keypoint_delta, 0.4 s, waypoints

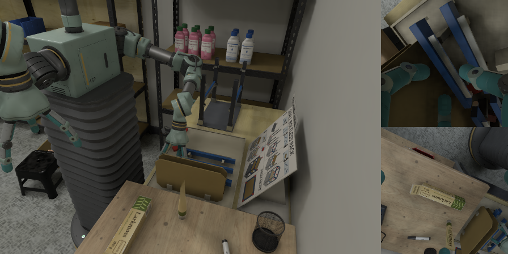R -345 364 444, 0 100 0, 39 0 92, 142, tips 0 -82 147, 71 41 147, -71 41 147. L -48 692 739, -11 93 -35, 28 37 89, 41, tips 0 28 147, 24 -14 146, -25 -14 146. Base. Camera 781, 2 57 82, 100 -3 0

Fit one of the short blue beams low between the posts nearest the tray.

R500500500t500500500m500500500 L496523492502501503500498495t500500500i500500500m500500500 B500500500
